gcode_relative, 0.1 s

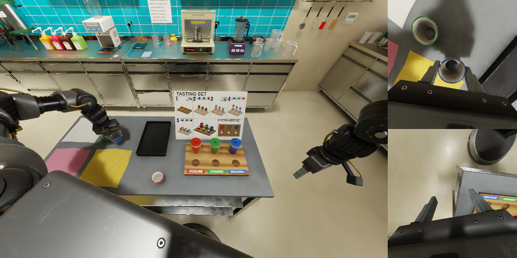R 485 -310 193, 0 0 -100, -63 77 0, 76. L 426 628 83, 12 8 -99, 62 -78 1, 58. Base. Head 20 49. Camera 123 27 704, 62 23 -75, 34 -94 0

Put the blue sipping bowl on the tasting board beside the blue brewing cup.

T2 G91 G1 X-1.0 Y-19.1 Z2.2 A0.0 B-0.1 C-2.2 S55.7
